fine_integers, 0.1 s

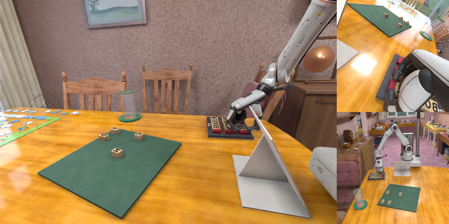R 311 -356 21, -2 17 -99, 100 5 -1, 15, tips 24 40 154, 25 91 156, 9 62 102, -14 57 91, -30 56 82. Base. Camera 471 361 376, 23 -91 -35, -97 -23 -4
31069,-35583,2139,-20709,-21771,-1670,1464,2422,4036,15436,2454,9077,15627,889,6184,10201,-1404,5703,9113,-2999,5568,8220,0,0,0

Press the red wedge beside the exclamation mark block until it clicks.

31048,-35588,2373,-20735,-21795,-1654,0,2524,4624,15234,2554,8477,15427,889,6184,9800,-1404,5803,8713,-2925,5658,7984,12,-4,1
